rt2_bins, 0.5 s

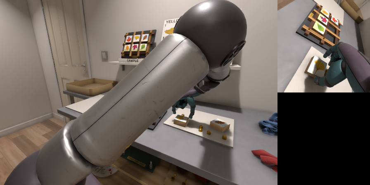R 584 -17 880, 0 0 -100, -9 100 0, 40, tips 15 9 124, 15 84 126, 7 43 74, -10 40 66, -21 39 59. Base. Camera 46 -220 1153, 71 64 -30, 67 -75 -1

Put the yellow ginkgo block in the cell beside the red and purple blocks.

0 127 129 128 128 128 128 149 128 128 128 128 128 128 128 128 128 128 128 128 128 128 128 128 128 128
